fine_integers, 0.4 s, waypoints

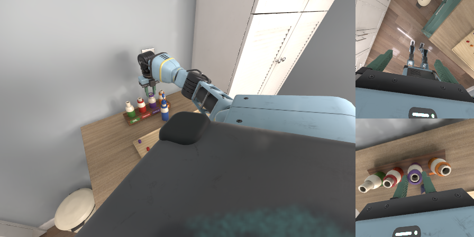R 575 -579 1022, 13 -7 -99, -41 -91 1, 36. L 341 132 1274, 0 0 -100, 0 -100 0, 110. Base. Head -60 42. Camera 89 -72 1423, 37 -64 -67, -87 -50 0
57525,-57907,102188,30254,-6443,2169,3606,34067,13183,127394,31412,24,-12,11000,0,0,0,-10489,7320

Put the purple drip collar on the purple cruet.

57512,-57897,100583,30256,-6443,2159,2611,34064,13178,127399,31414,23,-10,11000,-11,-18,-1,-10486,7320
